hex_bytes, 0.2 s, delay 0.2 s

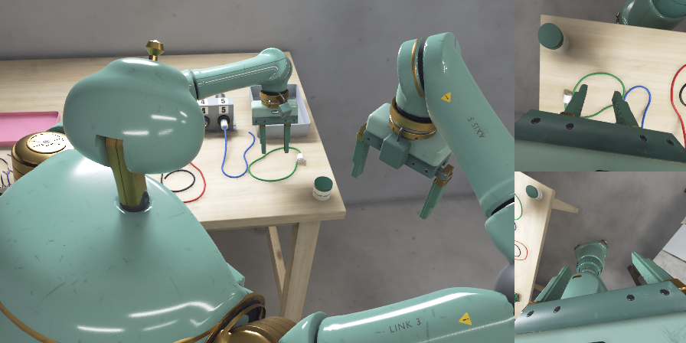R 227 528 526, 0 100 0, 74 0 -68, 110. L 84 825 954, 8 96 -27, -100 7 -4, 46. Camera 908, 3 69 72, 100 -5 0

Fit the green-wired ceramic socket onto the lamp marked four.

8008008008008008000007FC7FD8057FE8107F99BE
